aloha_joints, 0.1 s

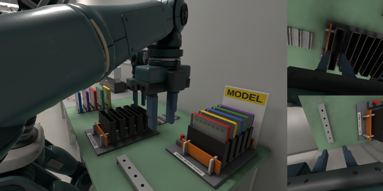R joints 93 105 -71 129 -76 108 -65, 251 -427 213, 0 0 -100, 100 1 0, 40. L joints 103 -5 -101 84 -76 80 -3, 388 -113 132, 0 0 -100, -100 -1 0, 30. Torso joints 348. Base. Camera 54 -651 358, 53 80 -28, 84 -55 1
[1.794, -0.090, -1.757, 1.458, -1.320, 1.394, -0.055, 0.27, 1.627, 1.838, -1.235, 2.254, -1.335, 1.878, -1.128, 0.37, 0.348, 0.000, 0.000, 0.000]

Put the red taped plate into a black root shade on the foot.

[1.821, -0.001, -1.743, 1.553, -1.310, 1.406, -0.050, 0.27, 1.627, 1.836, -1.234, 2.255, -1.334, 1.879, -1.125, 0.37, 0.348, 0.000, 0.000, 0.000]
